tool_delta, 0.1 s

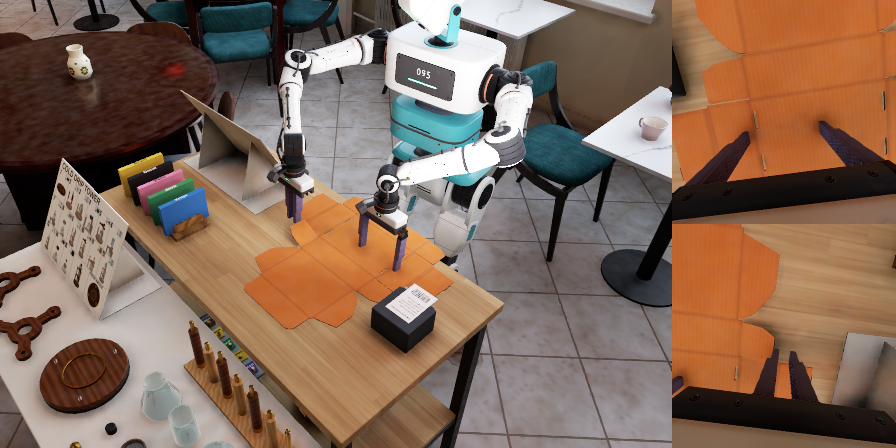R -121 1101 1350, -3 100 2, -67 -4 74, 19. L 131 1128 1211, -5 100 -5, -67 0 74, 127. Base. Camera 1943, 0 64 77, 100 -1 0

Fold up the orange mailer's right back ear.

R501487482501500500501 L499499512505500499501 B500500500
